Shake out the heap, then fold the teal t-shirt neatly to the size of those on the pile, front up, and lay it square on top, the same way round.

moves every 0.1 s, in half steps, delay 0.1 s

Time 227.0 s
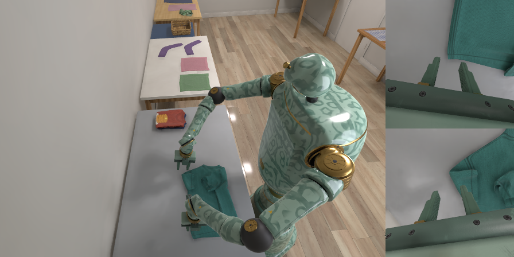C545 R477762435483599499598517506041e525676488 L491765353492600500599508507038e541673312

R508506500500500497500 L499506501500500497500
R521512499500500492500 L499512501500500494500
R531520501500500489500 L497518503502500490500
R537526501502500484500 L497524503500500486500
R540534501502500482500 L500532503500500483500
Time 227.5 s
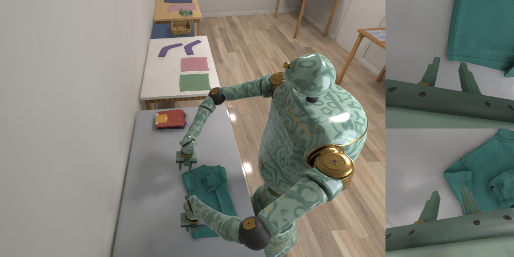C545 R482766435489599499599511506041e525679488 L490769353497600500600503507038e540677316

R538540499502500482500 L500536503500500486500
R527540499500500492500 L499534501500500500500
R514540500500500506500 L499530501500500511500
R507536502500500517500 L501528499498500516500
R503532500498500521500 L501524499498500516500
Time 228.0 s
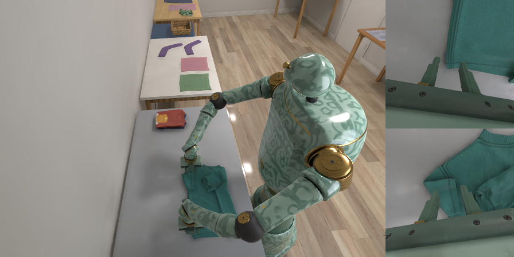C545 R489777435495600500600505507041e527685486 L490778354500600500600500507038e540683321

R500526500498500518500 L503518500501500513500
R500520500498500513500 L503514500500500508500
R497508500498500507500
hold
L500498500501500501500
